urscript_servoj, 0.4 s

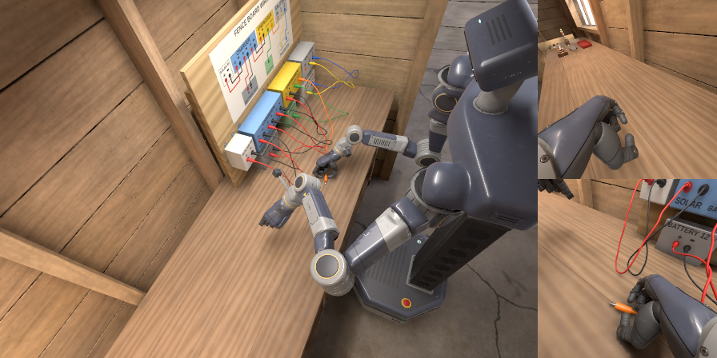R joints 19 3 -29 97 29 -65 -2, 443 -33 -4, -13 42 -90, 96 30 0, 10, tips 18 29 106, 18 65 108, 7 43 74, -10 40 66, -22 39 59. L joints 50 76 -102 100 30 -86 139, 553 279 114, 42 -13 -90, -30 -95 0, 10, tips 18 -29 106, 17 -65 108, 7 -43 74, -10 -40 66, -21 -39 59. Torso joints 635. Base. Camera 202 652 1047, 37 -46 -81, -89 -43 -16
servoj([0.3350, 0.0515, -0.5073, 1.7002, 0.5096, -1.1316, -0.0391]) # right
rq_move(228) # right
set_thumb([0.018, 0.029, 0.106]) # right
set_index([0.018, 0.065, 0.108]) # right
set_middle([0.007, 0.043, 0.074]) # right
set_ring([-0.010, 0.040, 0.066]) # right
set_little([-0.022, 0.039, 0.059]) # right
servoj([0.8809, 1.3285, -1.7814, 1.7443, 0.5229, -1.5091, 2.4204]) # left
rq_move(228) # left
set_thumb([0.018, -0.029, 0.106]) # left
set_index([0.017, -0.065, 0.108]) # left
set_middle([0.007, -0.043, 0.074]) # left
set_ring([-0.010, -0.040, 0.066]) # left
set_little([-0.021, -0.039, 0.059]) # left
set_torso([0.635])
set_base([0.000, 0.000, 0.0000])

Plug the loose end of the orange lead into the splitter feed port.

servoj([0.3350, 0.0516, -0.5074, 1.6990, 0.5096, -1.1303, -0.0397]) # right
rq_move(249) # right
set_thumb([0.018, 0.033, 0.106]) # right
set_index([0.019, 0.057, 0.108]) # right
set_middle([0.007, 0.044, 0.074]) # right
set_little([-0.021, 0.039, 0.059]) # right
rq_move(227) # left
set_middle([0.007, -0.044, 0.075]) # left
set_ring([-0.010, -0.040, 0.065]) # left
set_base([0.000, 0.000, -0.0003])
